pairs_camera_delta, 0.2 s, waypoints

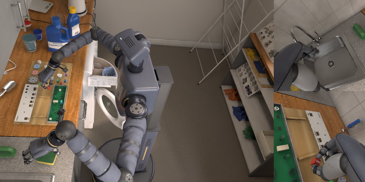R -574 -29 1695, -15 63 76, -68 49 -54, 5, tips 15 32 124, 16 61 125, 6 44 72, -10 40 64, -22 39 58. L -384 259 1074, -13 64 76, 98 -5 21, 96, tips 15 12 123, 21 -106 124, 4 -106 125, -13 -107 122, -28 -104 102. Base. Camera 1431, 13 -64 -76

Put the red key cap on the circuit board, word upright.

R: position x=+23 y=+39 z=-29 rotation rx=-1.9 ry=+6.6 rz=+8.7 grip=-2 thumb thumb_x=+0 thumb_y=+1 thumb_z=+0 index index_x=+0 index_y=-1 index_z=+0 middle middle_x=+0 middle_y=+0 middle_z=+0 ring ring_x=+0 ring_y=+0 ring_z=+1 little little_x=+0 little_y=+0 little_z=+0 | L: position x=+0 y=+0 z=+0 | base forward=+0 left=+0 turn_left=+0.0
